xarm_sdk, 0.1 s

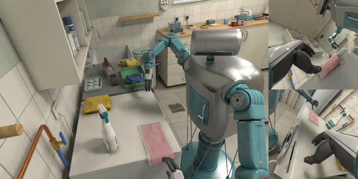R 352 -296 928, 1 0 -100, 50 86 0, 60, tips 16 10 125, 21 84 125, 4 84 125. L 473 282 879, 11 -92 -38, 0 39 -92, 50, tips 15 -15 125, 21 -79 125, 4 -80 125. Base. Camera 652 665 1555, -16 -83 -53, -96 25 -10
right.set_servo_cartesian([352.2, -295.8, 928.5, 180.0, 0.4, 149.7])
right.set_gripper_position(528)
right.move_thumb(15.5, 9.7, 124.8)
right.move_index(21.1, 84.3, 125.2)
right.move_middle(3.9, 84.2, 125.1)
left.set_servo_cartesian([472.5, 281.9, 878.9, -112.5, 2.6, -174.5])
left.set_gripper_position(440)
left.move_thumb(15.4, -14.6, 124.6)
left.move_index(21.3, -79.0, 125.4)
left.move_middle(4.0, -79.7, 125.3)
base.move(0.0, 0.0, 0.0)

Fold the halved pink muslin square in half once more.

right.set_servo_cartesian([352.3, -295.6, 928.0, 180.0, 0.4, 149.7])
right.set_gripper_position(531)
right.move_thumb(15.6, 9.4, 124.7)
right.move_index(21.1, 84.5, 125.2)
right.move_middle(4.0, 84.4, 125.1)
left.set_servo_cartesian([472.7, 283.1, 861.5, -106.1, 2.1, -176.2])
left.set_gripper_position(439)
left.move_thumb(15.5, -14.4, 124.7)
left.move_index(21.3, -79.7, 125.4)
left.move_middle(3.9, -79.9, 125.3)
base.move(0.1, 0.0, 0.0)
